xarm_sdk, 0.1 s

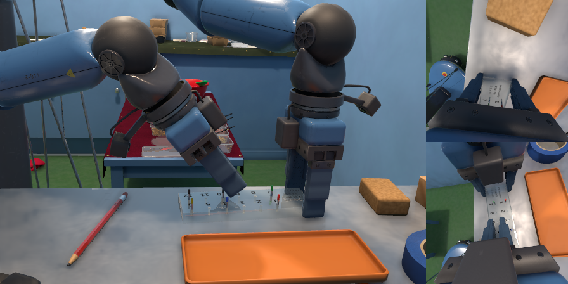R 574 -47 39, 45 43 -79, 69 -72 0, 13. L 655 19 15, 0 0 -100, 69 -72 0, 60. Camera 835 -508 276, -51 80 -32, 83 55 4
right.set_servo_cartesian([574.0, -46.8, 39.2, 179.9, -38.3, 43.8])
right.set_gripper_position(116)
left.set_servo_cartesian([655.5, 18.7, 15.2, 180.0, 0.2, 43.7])
left.set_gripper_position(541)

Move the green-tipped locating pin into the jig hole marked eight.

right.set_servo_cartesian([592.4, -29.4, 39.9, 179.9, -38.2, 43.7])
left.set_servo_cartesian([655.0, 18.9, 11.9, 179.9, 0.2, 43.7])
left.set_gripper_position(450)
